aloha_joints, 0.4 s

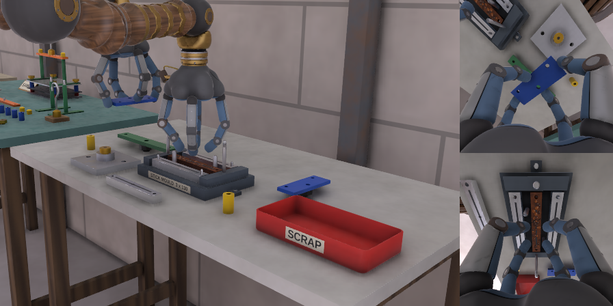R joints -1 8 -17 86 2 -93 62, 579 -105 85, 0 0 -100, 71 -70 1, 44, tips 0 -32 179, 31 0 179, 0 32 179, -32 0 179. L joints 22 8 -29 96 14 -101 10, 588 160 153, 0 -18 -98, -100 -1 0, 118, tips 0 68 179, 28 0 171, 0 -70 179, -29 0 171. Torso joints 644. Camera -178 -999 392, 67 69 -27, 72 -69 2
[0.389, 0.134, -0.503, 1.669, 0.250, -1.757, 0.169, 0.61, 0.000, 0.068, 0.179, 0.028, 0.000, 0.171, 0.000, -0.070, 0.179, -0.029, 0.000, 0.171, -0.013, 0.138, -0.294, 1.500, 0.034, -1.628, 1.088, 0.23, 0.000, -0.032, 0.179, 0.031, 0.000, 0.179, 0.000, 0.032, 0.179, -0.032, 0.000, 0.179, 0.644]

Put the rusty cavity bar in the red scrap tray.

[0.389, 0.134, -0.503, 1.671, 0.250, -1.759, 0.169, 0.53, 0.000, 0.041, 0.173, 0.027, -0.001, 0.171, -0.001, -0.032, 0.170, -0.026, -0.001, 0.169, -0.015, 0.140, -0.293, 1.444, 0.035, -1.575, 1.087, 0.23, 0.000, -0.032, 0.179, 0.032, 0.000, 0.179, 0.000, 0.032, 0.179, -0.032, 0.000, 0.179, 0.644]
